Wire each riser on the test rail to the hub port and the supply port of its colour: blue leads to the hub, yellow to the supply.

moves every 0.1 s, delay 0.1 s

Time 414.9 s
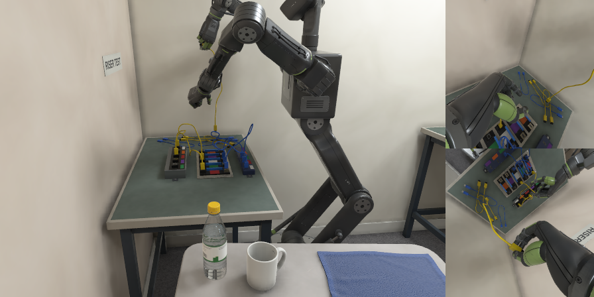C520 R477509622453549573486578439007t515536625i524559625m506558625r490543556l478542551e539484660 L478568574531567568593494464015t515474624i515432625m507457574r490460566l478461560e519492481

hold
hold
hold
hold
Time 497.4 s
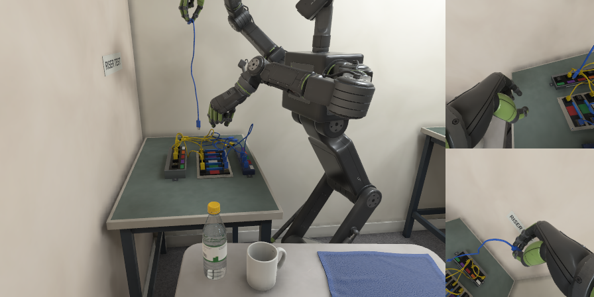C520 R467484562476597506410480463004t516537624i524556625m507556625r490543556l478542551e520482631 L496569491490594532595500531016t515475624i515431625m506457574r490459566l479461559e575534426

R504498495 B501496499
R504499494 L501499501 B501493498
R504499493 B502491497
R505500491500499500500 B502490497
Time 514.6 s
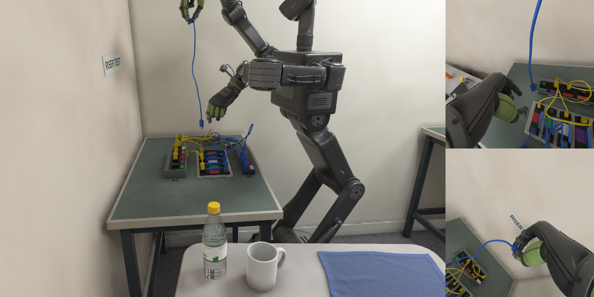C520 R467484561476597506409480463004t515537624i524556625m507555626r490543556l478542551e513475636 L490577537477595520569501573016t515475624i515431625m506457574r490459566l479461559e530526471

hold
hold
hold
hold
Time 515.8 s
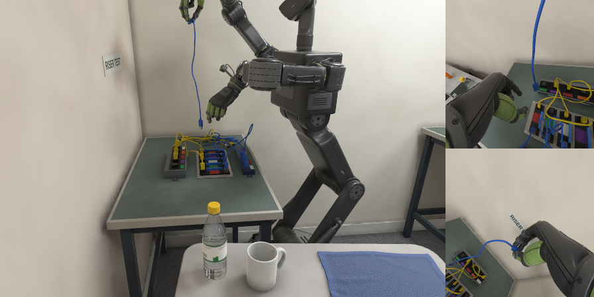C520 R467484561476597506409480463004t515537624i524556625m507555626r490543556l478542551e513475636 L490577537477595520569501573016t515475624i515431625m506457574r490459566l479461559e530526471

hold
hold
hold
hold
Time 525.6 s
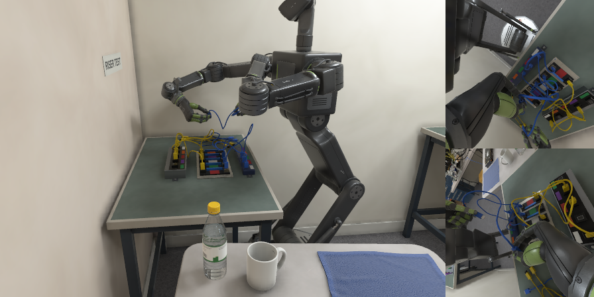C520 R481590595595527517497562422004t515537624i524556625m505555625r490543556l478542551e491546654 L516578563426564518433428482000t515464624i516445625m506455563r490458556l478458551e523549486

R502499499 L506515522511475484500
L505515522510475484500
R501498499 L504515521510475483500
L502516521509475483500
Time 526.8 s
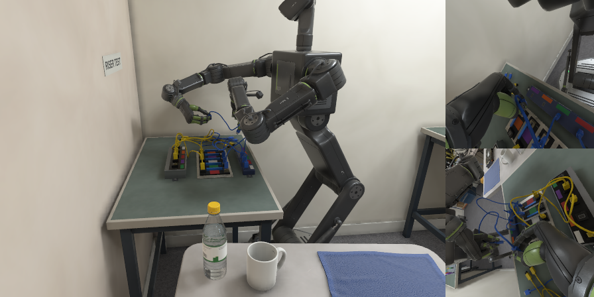C520 R481590595595527518497562422004t515537624i524556625m505555625r490543556l478542551e491546654 L519603589496600494474493404000t515464624i516445625m506455563r490458556l478458551e530579502

L496520513503479479500
L496519512502481480500
L496516510502486484500
L497514508501490489500
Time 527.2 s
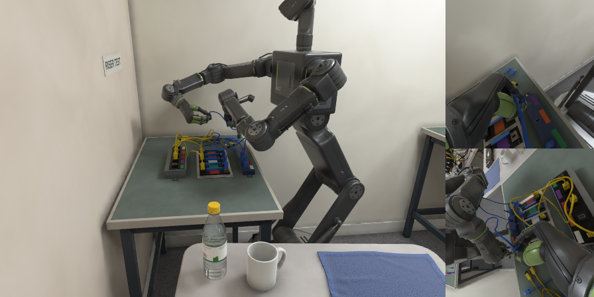C520 R481590595595527518497562422004t515537624i524556625m505555625r490543556l478542551e491546654 L518612595528596501503500400000t515464624i516445625m506455563r490458556l478458551e535586506

L499513507500495495500
L500512507
L500507505
L500502502
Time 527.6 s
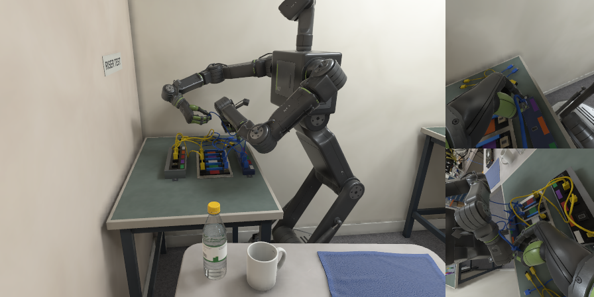C520 R481590595595527518497562422004t515537624i524556625m505555625r490543556l478542551e491546654 L517618599534594503509500400000t515464624i516445625m506455563r490458556l478458551e536588509

hold
hold
L501499499
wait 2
R501499498 L501499498
hold
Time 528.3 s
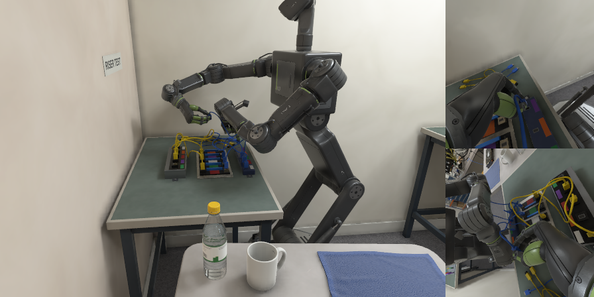C520 R481590595595527518497562422004t515537624i524556625m505555625r490543556l478542551e491546653 L517618599534594503509500400000t515464624i516445625m506455563r490458556l478458551e536588509

hold
R502498500t500517494i498492497m500492496
hold
L502502499501498500500
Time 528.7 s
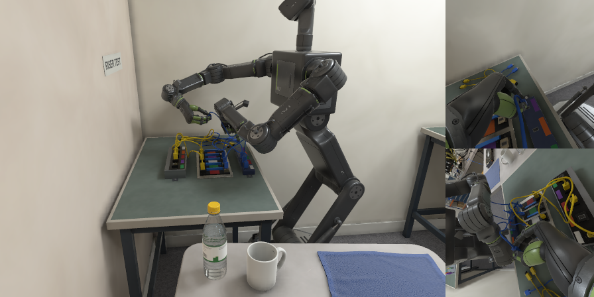C520 R481590595595527518497562422004t515537624i524556625m506555625r490543556l478542551e491546653 L517618599534594503509500400000t515464624i516445625m506455563r490458556l478458551e536588509

L503509498502494500500
L503512497503493499500
L503509498
L501504499
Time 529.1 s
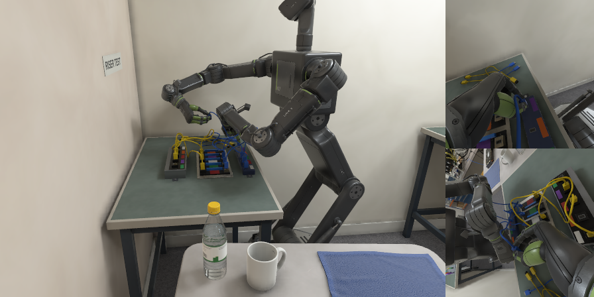C520 R481590595595527518497562422004t515537624i524556625m506555625r490543556l478542551e491546653 L518622598534594508516503401000t515464624i516445625m506455563r490458556l478458551e540591506

L501501500
hold
hold
hold
L501500500500501501500
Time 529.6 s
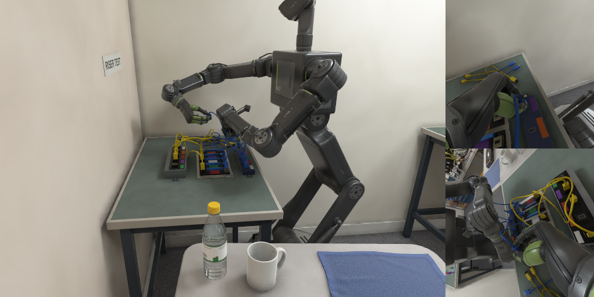C520 R481590595595527518497562422004t515537624i524556625m506555625r490543556l478542551e491546653 L518623598534594508516503401000t515464624i516445625m506455563r490458556l478458551e540591506

L501501501499503501500
L501502501
L501503500
L502503499
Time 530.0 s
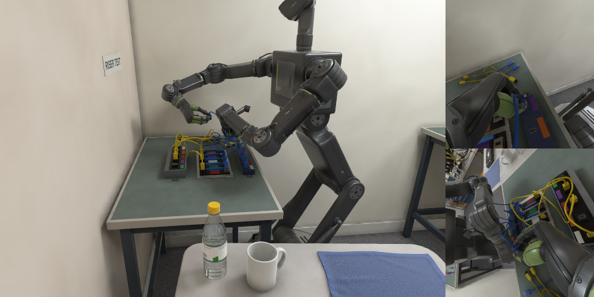C520 R481590595595527518497562422004t515537624i524556625m506555625r490543556l478542551e491546653 L517624599534594506513502401000t515464624i516445625m506455563r490458556l478458551e539591507

L502502499
L501502499
hold
hold
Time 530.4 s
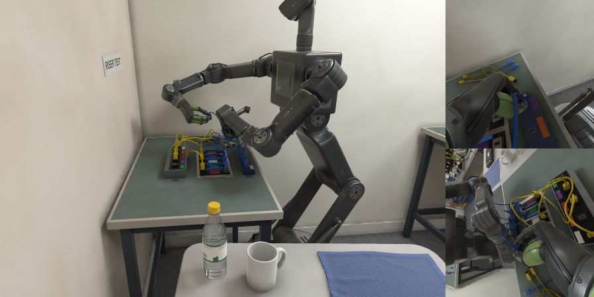C520 R481590595595527518497562422004t515537624i524556625m506555625r490543556l478542551e491546653 L518624599534594506513502401000t516464624i516445625m506455563r490458556l478458551e539591507

Lt501486495i503515494r500499500
L501502499t502477491i505523490m500500501
L501503498t502473488i505527486
L501504498
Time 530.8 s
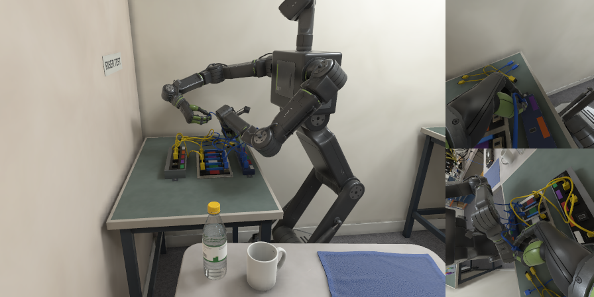C520 R481590595595527518497562422004t515537624i524556625m506555625r490543556l478542551e491546653 L517625599534594506513502401000t516464624i516446625m506455563r490457556l478458551e539591507

L501506498t503473488i506527486m500500499
R501499499 L501506498r500500499
hold
L501505498
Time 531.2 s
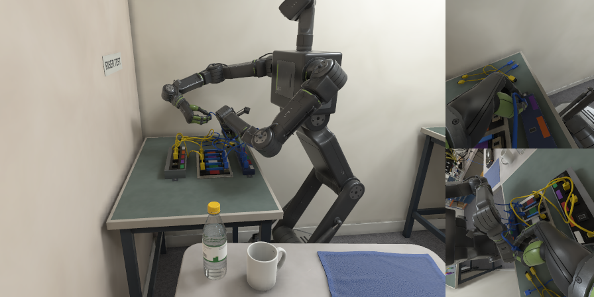C520 R481590595595527518497562422004t515537624i524556625m506555625r490543556l478542551e491547653 L517625599534594507513502401000t516463624i516446625m506455563r490457556l478458551e540592507

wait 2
Lt503469485i507532482
Lt504465482i508535479
L502506498t504464481i508536478
L502507497
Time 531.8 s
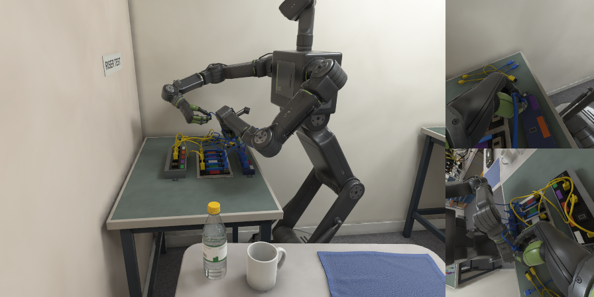C520 R481590595595527518497562422004t515537624i524556625m506555625r490543556l478542551e491547653 L517625599534594507513502401000t516463624i516446625m506455563r490457556l478458551e540592507

L502509497t504464481
L502508498
hold
hold
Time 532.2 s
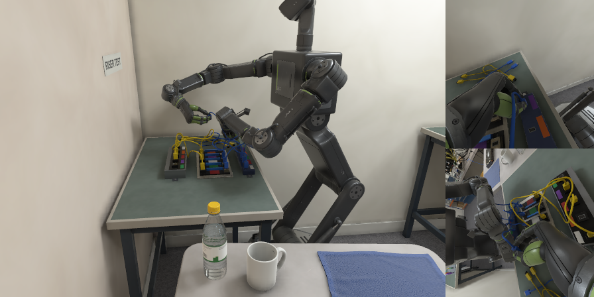C520 R481590595595527518497562422004t515537624i524556625m506555625r490543556l478542551e491547653 L518626598534594507513503401000t516463624i516446625m506455563r490457556l478458551e540592507

hold
L501502498
L501498499
L501497499
L501497499i508537477
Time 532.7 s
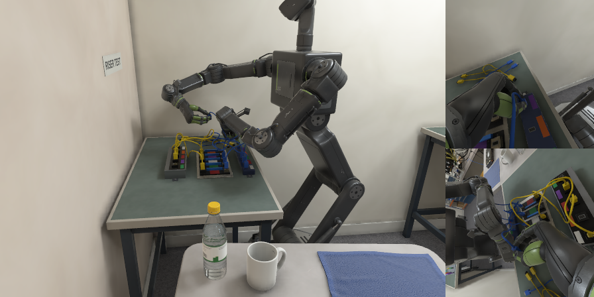C520 R481590595595527518497562422004t515537624i524556625m506555625r490543556l478542551e491547653 L518626598534594506513502401000t516463624i516446625m506455563r490457556l478458551e540592507

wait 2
L501498499
L501499499i508537478
Lt503474488i505526486m500500502r500501502l500501501
Lt501495497i501504496m500501507r500502507l501502505
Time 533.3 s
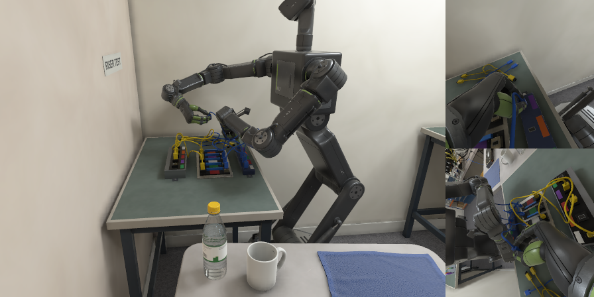C520 R481590595595527518497562422004t515537624i524556625m506555625r490543556l478542551e491546653 L518626598534594506513502401000t515463624i516446626m506455563r490457556l478458551e540592507

Lt500510500i499488499r500502506l501503506
Lt500512501i499486500m500501508l501502506
L501499500t499513501i498485501r500500502
Lt500505501i499494501r500500502
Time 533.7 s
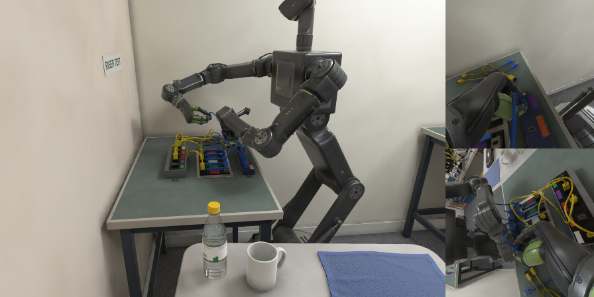C520 R481590595595527518497562422004t515537624i524556625m506555625r490543556l478542551e491546653 L518626598534594506513502401012t515472624i516434625m507457572r490460562l479461558e540592507

Li499500500m500500502r500500502l500500501
L501498499i500502500r500500502l500500501
L501492499t500499500r500500502
Rt499517494m500492496 L501485499
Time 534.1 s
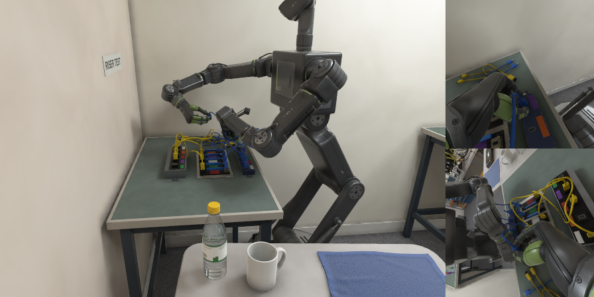C520 R481590595595527518497562422004t515537624i524556625m506555625r490543556l478542551e491546653 L518626598534594506513502401016t515475625i515431625m507457574r490460565l479461559e540592507

L500477499
L498470498
L496463497
L494458495
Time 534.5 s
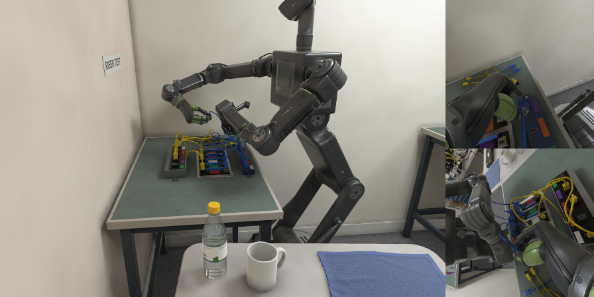C520 R481590595595527518497562422004t515537624i524556625m506555625r490543556l478542551e491546653 L516615598534594506514502401016t515475625i515431625m507457574r490460566l479461559e535587507

L495455491
L496454488e494495507
L498457485e505512523
R502499498500499500500 L500462484501501500500e509517530
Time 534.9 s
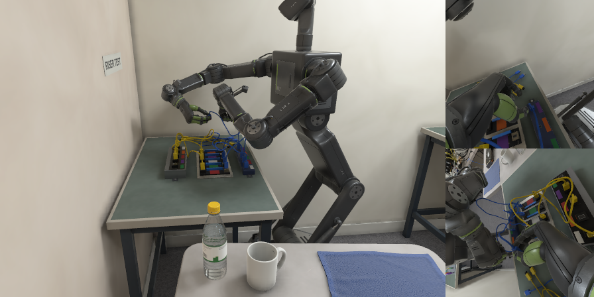C520 R481590595595527518497562422004t515537624i524556625m506555625r490543556l478542551e491547653 L514596594534594507514502401016t515475625i515431625m507457574r490460566l479461559e533586510

R503501490501495502500 L500471488506504502500e505507514
R503504481502491504500 L500479494511508503500e499498495
R503505478503491505500 L500478495517511503500e496493484
R503504481503492504500 L498473493522513501500e495491482
